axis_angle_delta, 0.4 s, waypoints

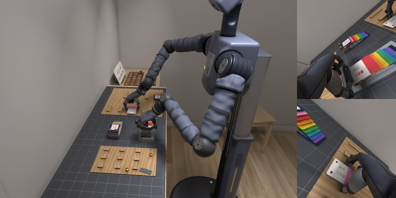R 544 -242 29, 1 0 -100, 100 -4 1, 61, tips 15 9 124, 24 85 126, 6 84 125, -10 40 66, -21 39 59. L 433 72 86, 0 0 -100, -100 4 0, 33, tips 15 -14 110, 15 -79 111, 6 -44 67, -10 -41 60, -21 -40 55. Base. Camera 390 1066 802, 3 -88 -47, -100 -3 0

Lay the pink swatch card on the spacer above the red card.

right position: 0.0 0.0 0.0; rotation: 0.32 0.95 -0.05 0.5; gripper: 5.6; thumb: 0.0 0.2 0.0; index: 0.0 -0.2 0.0; middle: 0.0 -0.4 0.0; ring: 0.0 0.0 0.0; little: 0.0 0.0 0.0
left position: 0.0 0.0 -0.5; gripper: 1.8; thumb: 0.0 -0.2 0.0; index: 0.0 0.2 -0.1; middle: 0.0 0.0 0.0; ring: 0.0 0.0 0.0; little: 0.0 0.0 0.0
base: 0.0 0.0 -0.1
